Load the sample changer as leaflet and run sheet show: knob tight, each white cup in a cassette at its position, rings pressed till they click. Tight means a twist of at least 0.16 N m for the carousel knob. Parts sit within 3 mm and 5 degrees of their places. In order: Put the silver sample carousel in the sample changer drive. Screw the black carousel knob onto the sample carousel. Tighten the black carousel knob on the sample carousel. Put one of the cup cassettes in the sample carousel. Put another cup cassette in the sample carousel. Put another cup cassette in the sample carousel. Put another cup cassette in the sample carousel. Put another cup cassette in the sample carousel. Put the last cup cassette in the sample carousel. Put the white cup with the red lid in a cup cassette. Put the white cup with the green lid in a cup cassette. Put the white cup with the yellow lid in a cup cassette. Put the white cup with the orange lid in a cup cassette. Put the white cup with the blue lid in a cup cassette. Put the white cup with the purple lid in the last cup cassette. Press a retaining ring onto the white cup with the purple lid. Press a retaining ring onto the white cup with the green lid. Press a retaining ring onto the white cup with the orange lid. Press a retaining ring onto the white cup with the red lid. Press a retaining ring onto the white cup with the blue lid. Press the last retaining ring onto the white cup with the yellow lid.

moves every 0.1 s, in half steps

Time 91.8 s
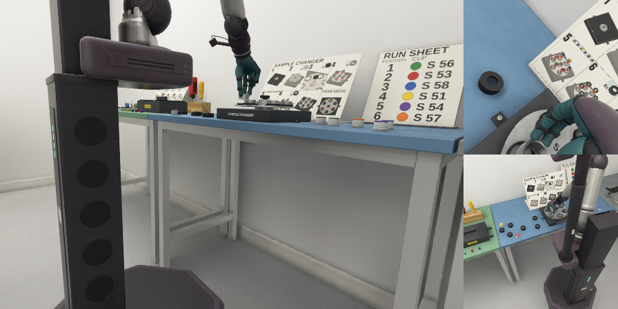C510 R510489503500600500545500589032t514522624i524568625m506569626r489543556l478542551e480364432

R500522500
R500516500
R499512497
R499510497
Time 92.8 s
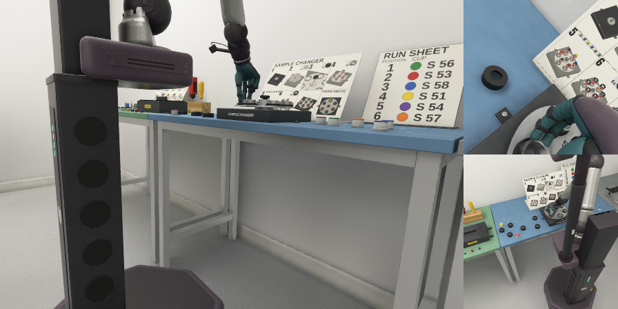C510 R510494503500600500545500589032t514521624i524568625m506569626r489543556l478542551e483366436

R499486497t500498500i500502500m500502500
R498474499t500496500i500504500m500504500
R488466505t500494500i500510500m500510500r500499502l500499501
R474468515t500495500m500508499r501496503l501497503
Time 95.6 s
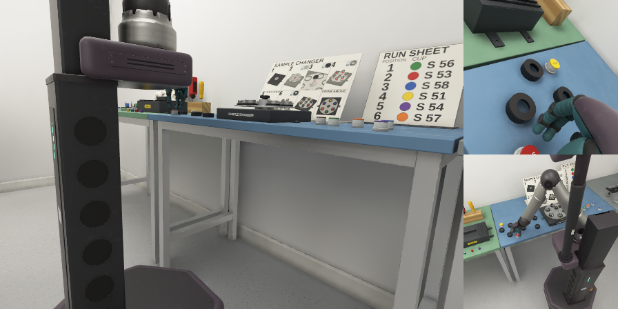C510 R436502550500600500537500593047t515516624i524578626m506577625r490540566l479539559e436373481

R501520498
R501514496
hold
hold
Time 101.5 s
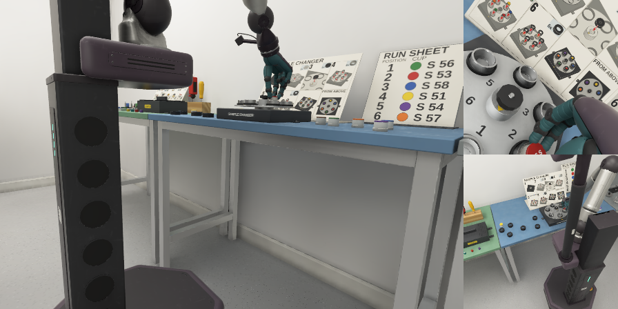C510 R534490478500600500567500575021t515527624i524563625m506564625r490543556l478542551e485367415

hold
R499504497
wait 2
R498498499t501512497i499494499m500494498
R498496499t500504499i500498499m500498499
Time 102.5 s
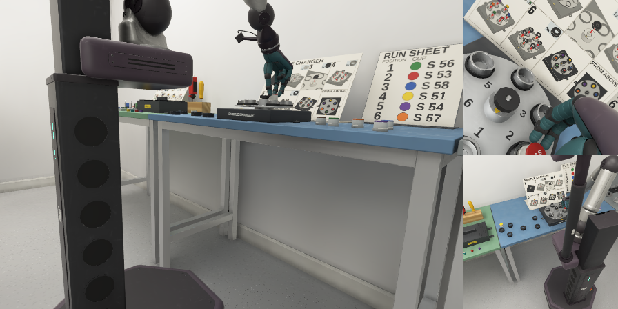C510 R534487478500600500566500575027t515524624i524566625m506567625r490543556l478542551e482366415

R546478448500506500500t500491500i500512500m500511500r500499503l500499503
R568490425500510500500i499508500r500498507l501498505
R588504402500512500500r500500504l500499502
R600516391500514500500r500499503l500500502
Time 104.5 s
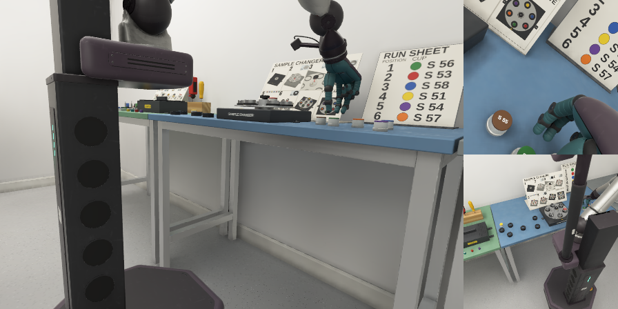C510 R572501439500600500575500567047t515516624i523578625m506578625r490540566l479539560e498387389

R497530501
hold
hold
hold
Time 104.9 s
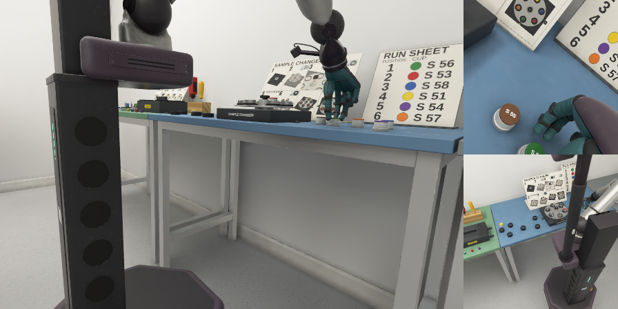C510 R572505439500600500573500569047t515516624i523578625m506578625r490540566l479539560e500390387

hold
R498500499t500512500i500488500m501488500
R498502499
Rt500511500i500487500m500487500
Rt500503500m500494500
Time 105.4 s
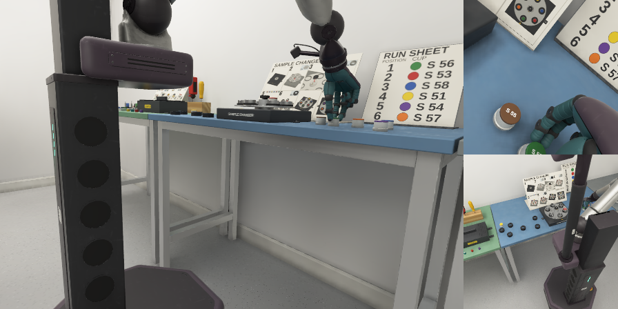C510 R572505439500600500573500569025t515526624i524566626m507567626r490540566l479539560e500391387

Rt500499500i500499500m500499500
R496496501t501511497i499496498m500496497r500500499l500500498
R496486501t502522493i499492497m499491496r500500497
R494472500t503525491i499489496m499489495l501500497
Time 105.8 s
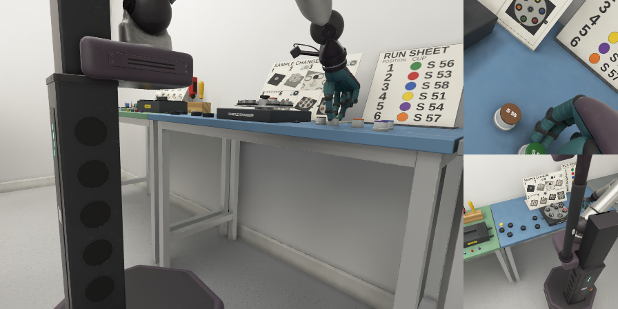C510 R572505439500600500573500569022t515528624i523564625m506565625r490540565l479539558e499390387

R482454505i498488496r500500497l501501497
R461442511t502524492i498487496m500487495r500500497
R431436524l501501498
R406436537t501517495i499490497m500490496r500500497l500500498
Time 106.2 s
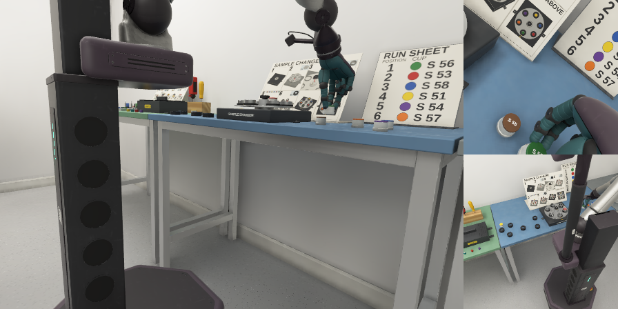C510 R566496441500600500573500569020t515529624i524564625m506565625r490540561l479540555e492382389

R387442550t502515496i499492498m500492497l500500498
R380450560t502516495m499491497r500501497l500500498
R381458571t502518495i498491498l500501498
R382464580t502520494i498490497m499490496r500501498l500501498
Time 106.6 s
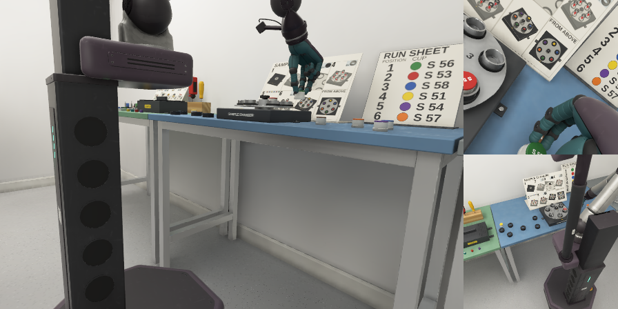C510 R546486450500600500573500568021t515528624i524564625m506565625r490540558l479540553e478370396

R387470590t502519494r500501498
R392474595l500501499
R401480600t502518495i498491497m500491497r500501499
R411486602
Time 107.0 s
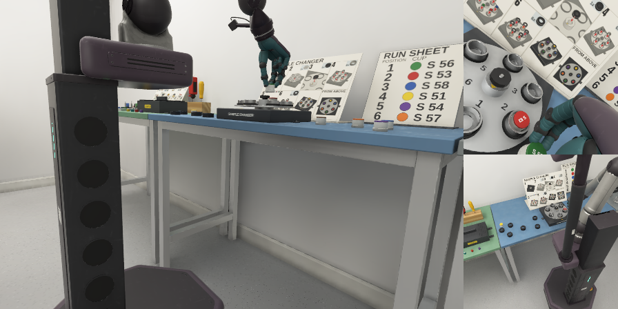C510 R526481467500600499573500568020t515528624i524564625m506565625r490541556l478541551e466361409

R428494594502502501500
R445500581t502517495r499502499
R465508556
R483514534
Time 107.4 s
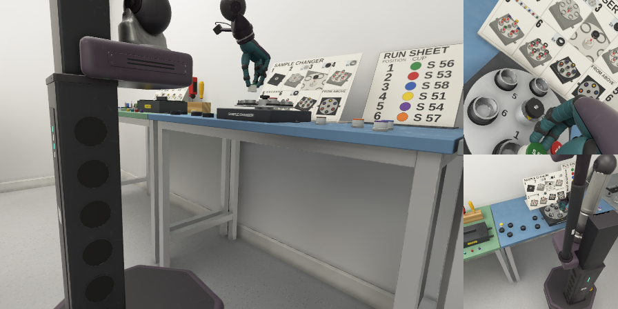C510 R515481482500600500574500568021t515528624i523564625m506564625r490543556l478542551e461358424

R493514515t501517495
Rm500492497
hold
hold
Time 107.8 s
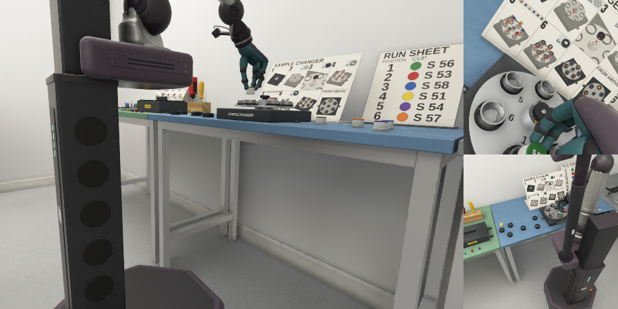C510 R515483484500600500574500568021t514528624i523564625m506564625r490543556l478542551e463358426

R499512497e523506495
R499524497e540512492
R499530496e549514492
R501526498e542514494
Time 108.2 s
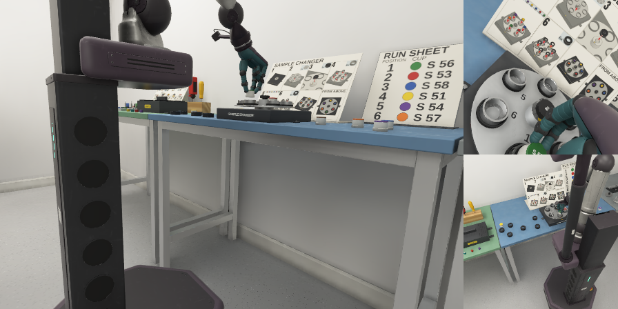C510 R514486483500600500574500568021t514528624i523564625m506564625r490543556l478542551e469360425

R501522498e537512497
R498520499e534512498
R499518497
R499514497
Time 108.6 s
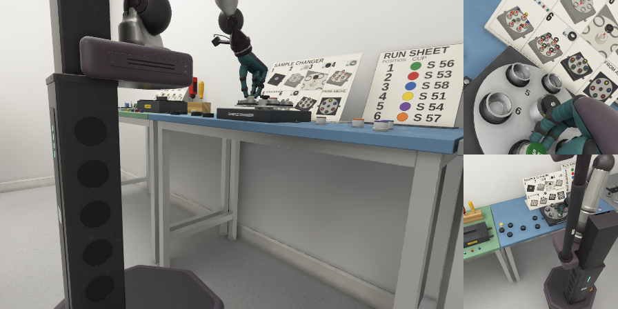C510 R515490483500600500574500568021t514528624i523564625m506564625r490543556l478542551e475362424

hold
hold
hold
Rt501509498i499496499m500496499
R498496499t500499500i500499500m500499500
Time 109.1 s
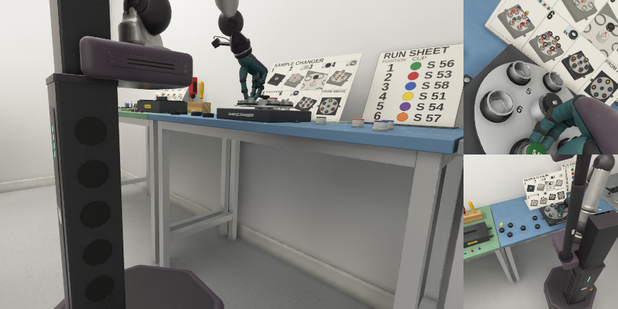C510 R515491483500600500573500568021t514528624i523564625m506564625r490543556l478542551e477362424

R498486499t500498500i500502500m500502500
R497474501t500496500i500504500m500504500
R492468512500498500500t500491500i500512500m500511500r500499502l500499501
R485470529t501489500i500513500m500512500r501496503l500500503
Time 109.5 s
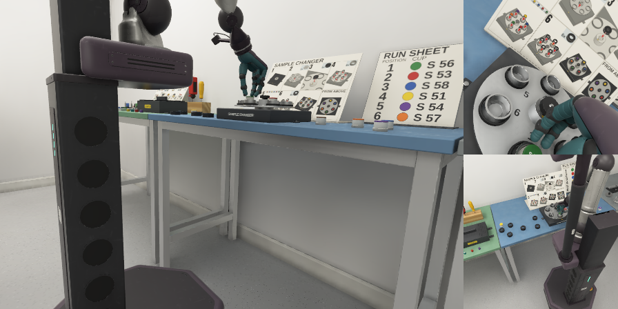C510 R514488484500600500573500568031t514523624i524569625m506569626r490543556l478542551e471360425

R469478557500494500500t501492500i500509500r500499505l500499503
R457488583500490500500t501497500m501503500r500499504l501498506e475494557
R442496608500484500500r500500507e494502565
R434502622500480500500r500499505l500500503e507508571
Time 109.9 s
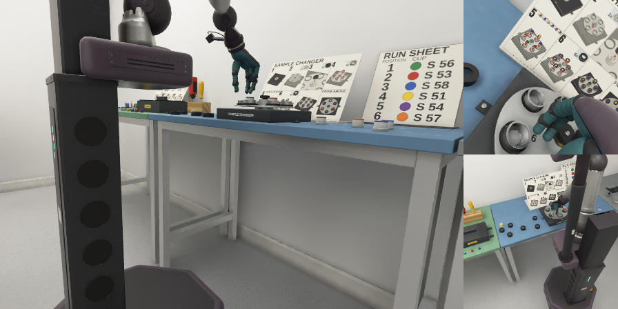C510 R507485497500600500570500572047t515516624i524578625m506578626r490541562l478539557e466359434

R429506630500476500500r500500504l500500502e513512578
R426508634500474500500e515516583
R425510636500474500500r500500501e515522583
R426510634500474500500l501500501e515526585
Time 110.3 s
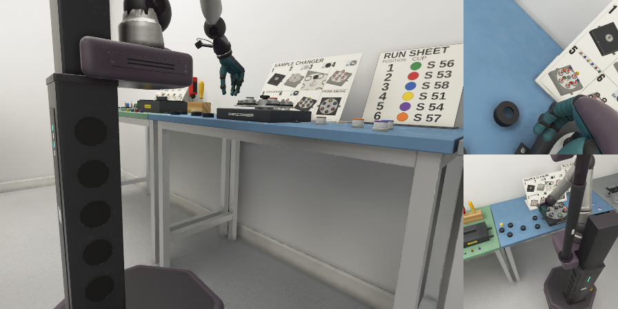C510 R495487520500600499558500582047t515516624i524578625m507577626r490540566l478539559e468362449

R426512634502476501500
R426512632502476501500
R428512632502476501500
R428514632502474501500
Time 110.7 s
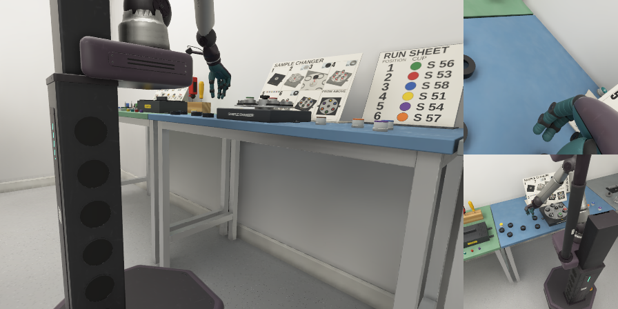C510 R481489544500600499545501589047t515516624i524578625m507577626r490540566l479539560e470368464

R428514632502474501500
R428516632502474501500
R428516632502474501500
R429520630503476499500
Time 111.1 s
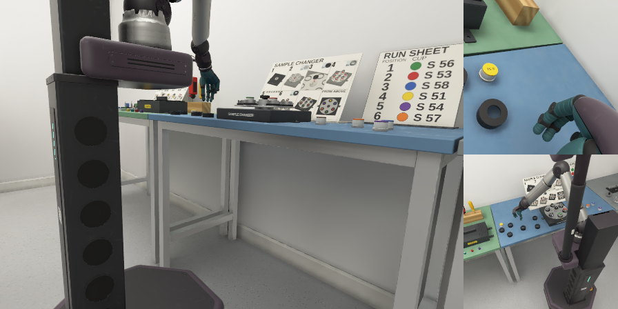C510 R468493568500600499530501595047t515516624i524578625m507577626r490540566l479539560e474378479

R429522629503476499500
R430522627503476499500
R438522615502480501500
R448522597502486501500
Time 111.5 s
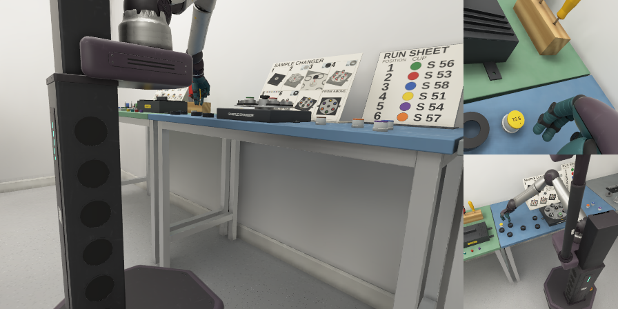C510 R455497591500600499516501599047t515516624i524578625m507577626r490540566l479539560e477395494

R463522568502492501500
R475518545
R489510522
R495504509
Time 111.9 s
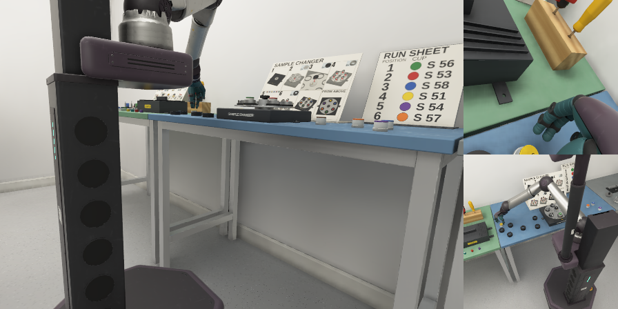C510 R450501601499600499513501599047t515516624i524578625m507577626r490540566l479539560e476404501

hold
hold
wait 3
R501498496
R502496494
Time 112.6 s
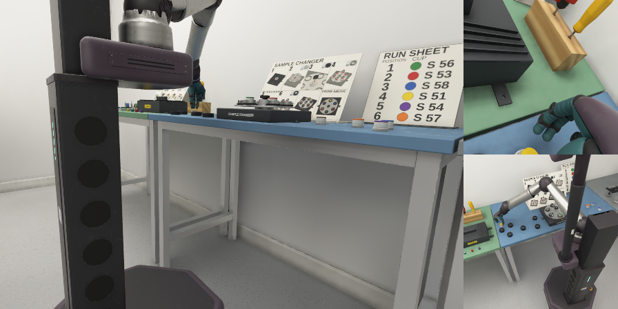C510 R450501601500600500513500599047t515516624i524578625m507577626r490540566l479539560e476405501

hold
hold
hold
R501506498
R501514498
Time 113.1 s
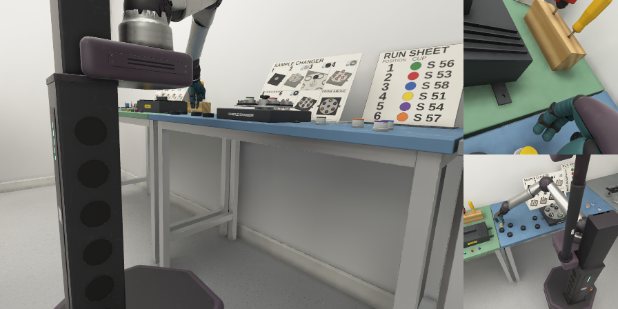C510 R450501601500600500513500599047t515516624i524578625m507577626r490540566l479539560e476404501

R501520498
R499520497e491510510
hold
hold
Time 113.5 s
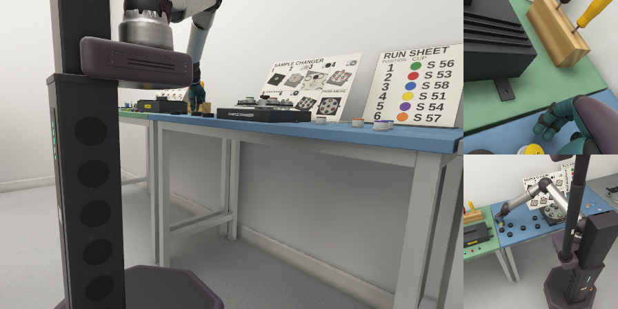C510 R450505601500600500513500599047t515516624i524578625m507577626r490540566l479539560e475406502

hold
hold
R501500496t500512500i500488500m500488500
R501502496
Rt500512500i500487500m500487500
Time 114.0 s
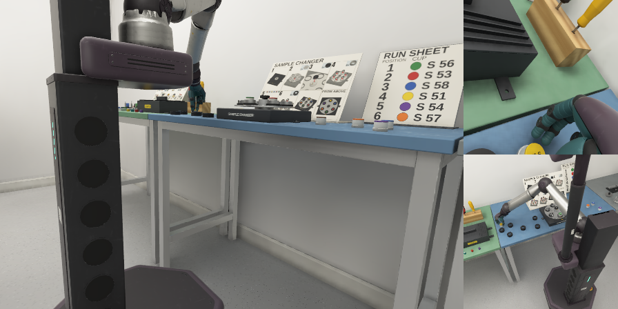C510 R450505601500600500513500599030t515524624i524569626m507569626r490540566l479539560e475406502

Rt500503500i500494500
Rt500499500i500499500m500499500
R499496497t501511497i499496498m499495497r500500498l500500499
R499484496t502522493i499491497m499491495r500500497l500500497
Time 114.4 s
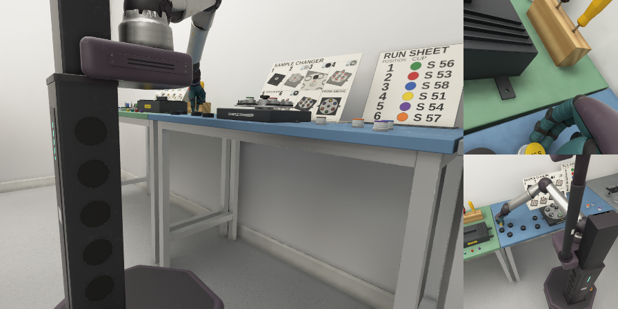C510 R451505601500600500513500599024t515526624i524565625m506565626r490540566l479539560e475406502

R502466494t502525491i498489496m499489495
R517444480r500500497l501500497
R536432461500504500500t501524492i498487496m500488495r500500497l501501498
R565428435501508498500l501501498
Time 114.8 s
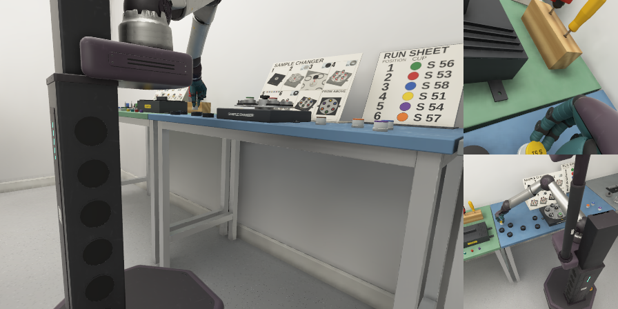C510 R453498598500600500513500599020t516529624i523565625m506564625r490540562l479540556e477401498

R584432414500512500500t501523492r500500497l500500498e534420421
R602444398500514500500t502522493m500490496l500500498e535422410
R609454390498514499500t502520494i498488497r500501497l500500498e534428406
R612464387498514499500t502519494i498489497m500491497r500501497l500501498e533438403
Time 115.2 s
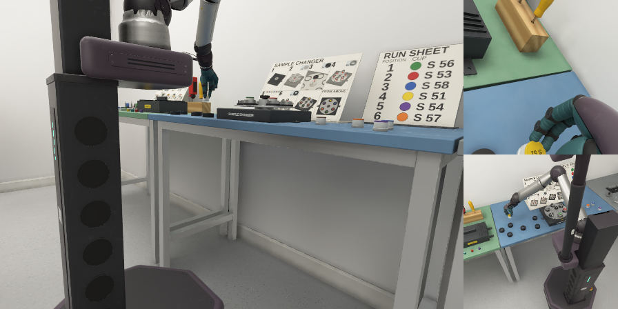C510 R470487582500600500521500598020t515529624i524564625m506563625r490540559l479540553e483386482

R612470387498514499500t502518494i498490497m500492497l500501498e529446404
R612476387499516502500t502517495r500501498e527454404
R612478387499516502500t502516495i498491497m500493497l500501499
R613480385500516500500r499501499
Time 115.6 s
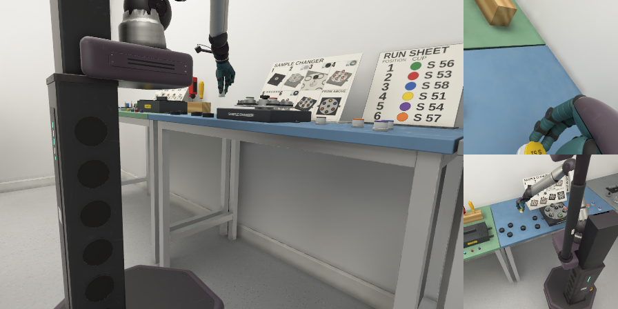C510 R490483563500600500530500595020t515528624i524564625m506563625r490541556l478541551e488377465

R613484385498516499500r499502499
R613486385498516499500e524482407
R614490387500516500500t501517495i498490497m500492497e526490405
R614492385500514500500e529498404
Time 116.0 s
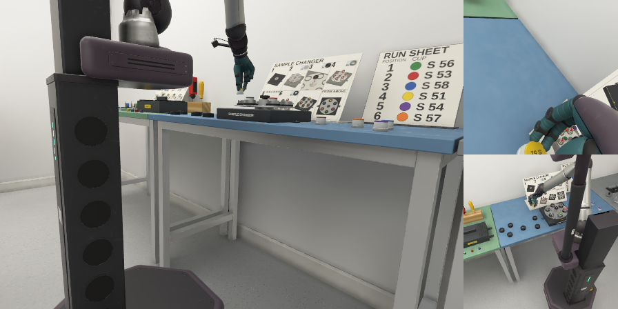C510 R511480543500600500539500592020t515528624i524565625m506563625r490543556l478542551e492373448

R613494385500514500500t501518495i498489497
R612498387500514500500
R609502390500514500500
R597506401500512500500i499490497
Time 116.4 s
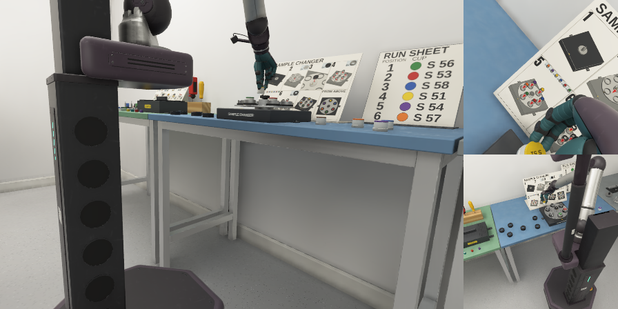C510 R531480524500600500547500588020t515528624i524564625m506563625r490543556l478542551e499375430

R582508415500508500500e541544410
R557514441e538542433
R534518465500502500500t502517495m500493498e531536457
R514514483e518520485
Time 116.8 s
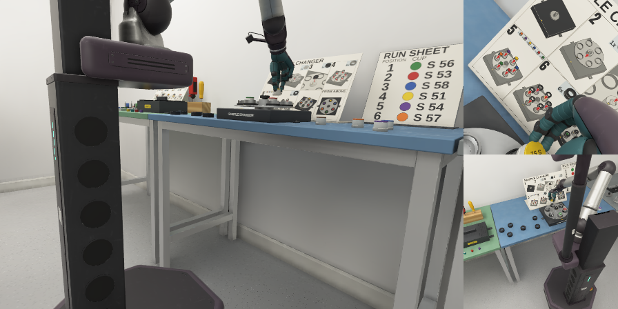C510 R543482512500600500550500586020t515528624i524564625m506563625r490543556l478542551e505382417

R504508495t502516495e508508496
Ri498491497e502502501
R498500499
Rt502515496m500494498
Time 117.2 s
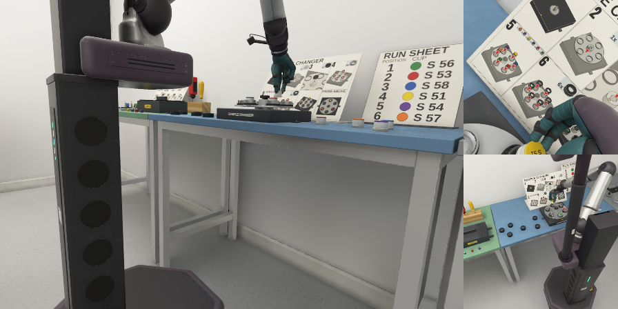C510 R544483511500600500550500586020t515528624i524564625m506563625r490543556l478542551e506383417

hold
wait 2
R497500501
hold
hold
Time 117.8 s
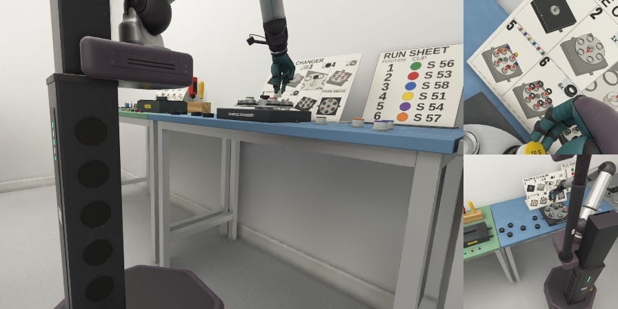C510 R543484512500600500550500586020t515528624i524564625m506563625r490543556l478542551e506383417

hold
R499508496
R500518494
R500524494
R499524496
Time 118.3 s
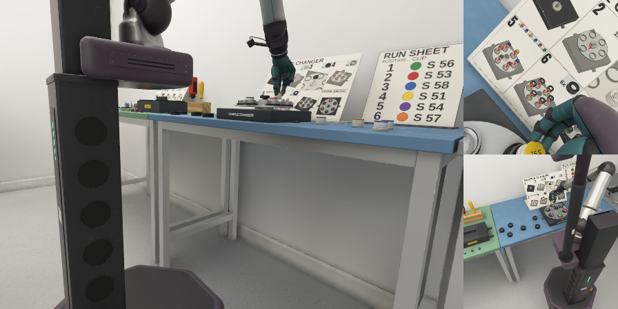C510 R544486511500600500551500586020t515528624i524564625m506563625r490543556l478542551e507383418

R498520499
R498518499
R498516499
R498514499
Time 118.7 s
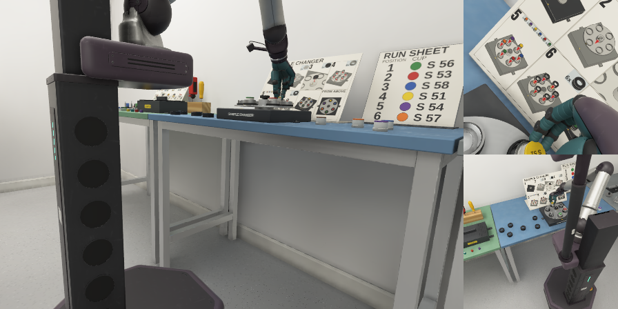C510 R544490511500600500550500586020t515528624i524564625m506563625r490543556l478542551e508384420

R499508497500502500500
hold
hold
hold
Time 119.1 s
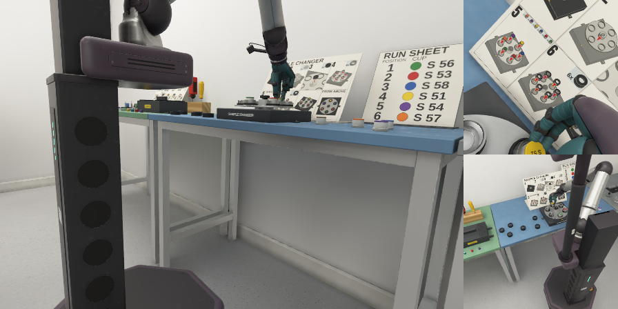C510 R544491511500600500551500586020t515528624i524564625m506563625r490543556l478542551e507384421

Rt502512497i498493498m500495498
R498494499t501504499i499497499m500498499
R498484499t500499500i500501500m500501500
R501472498t500497500i500503500m500503500
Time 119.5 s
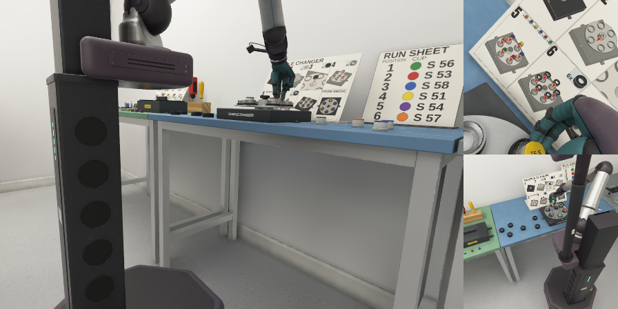C510 R544490511500600500551500586022t516527624i524565625m506564625r490543556l478542551e507384421

R506466487t500495500i500505500m500505500
R513468473500502500500t500487500i500513500m500515500r500498504l501498503
R526476445500508500500t500490500i500511500m500512500r500499504l500499503
R538484420500512500500t499494500i500507500r500498507l501498505e490512425
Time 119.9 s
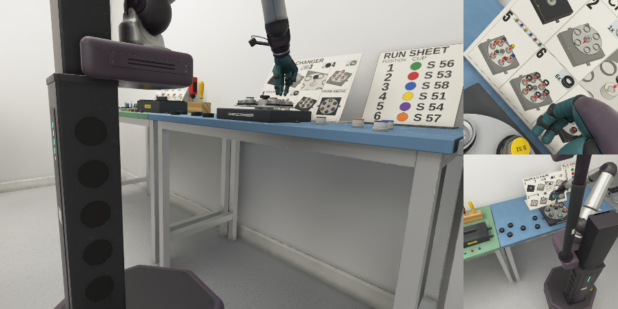C510 R546485507500600500552500585044t516517624i524576626m506576625r490542559l478540553e506384414

R551494394500518500500r500500504l500499503e485516415
R560500379500524500500r500500504
R565506370500526500500r500500502l500500502e481526410
R565508370500526500500r500500502e480532412
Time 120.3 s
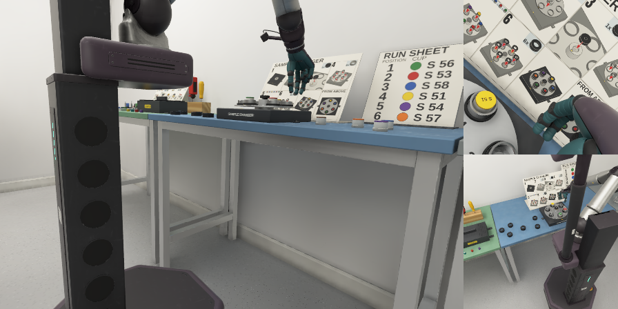C510 R556484487500600500563500578047t515515624i524578625m506578625r490541564l478539557e503387399

R566512368500526500500r500500502
R566514368500528500500l501500502
R565518370500528500500r500499501
R564520371498528499500e482542433
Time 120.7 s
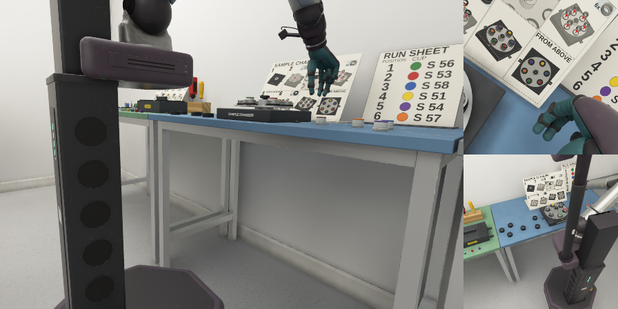C510 R569487464500600501575500566047t515515624i524578625m506578625r490541566l479539559e499393385

R564522371498526499500e485546436
R561524375498526499500
R555524387500522500500
R545526405500518500500
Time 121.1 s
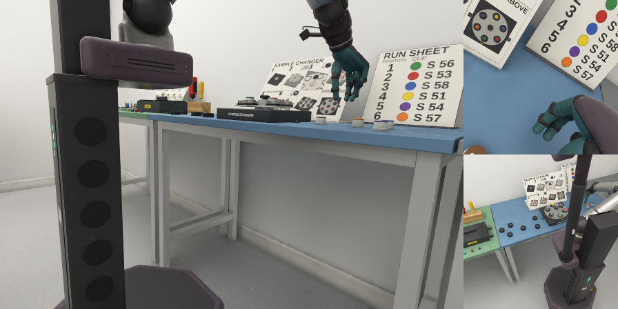C510 R580491442500600500584500553047t515515624i524578625m506578625r490540566l479539559e497401374

R532524433
R520522458
R509514480499502497500
hold
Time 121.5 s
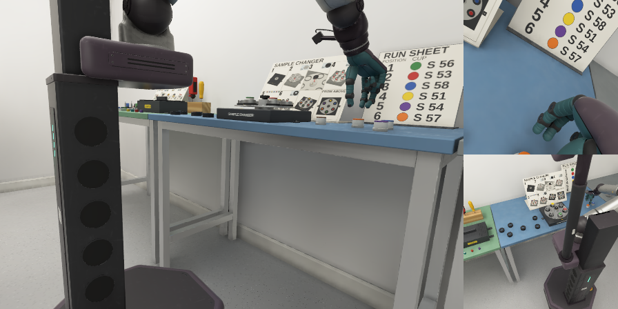C510 R585496433500600500587500550047t515515624i524578625m506578625r490540566l479539559e497406370

hold
hold
R497496501500500500500
hold
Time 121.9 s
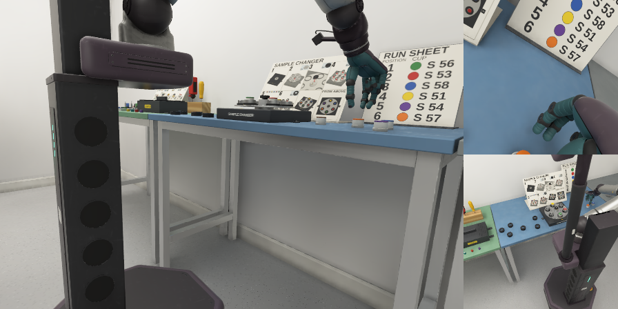C510 R585496432500600500587500549047t515515624i524578625m506578625r490540566l479539559e497406371

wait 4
R497498503
hold
hold
hold
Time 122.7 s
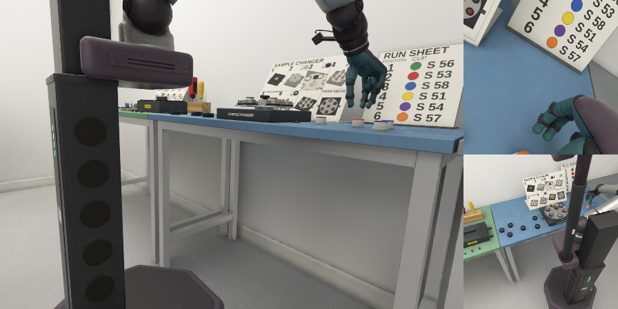C510 R585496433500600500587500549047t515515624i524578625m506578625r490540566l479539559e497406371

R499508497
R499520497
R499534496
R500540494
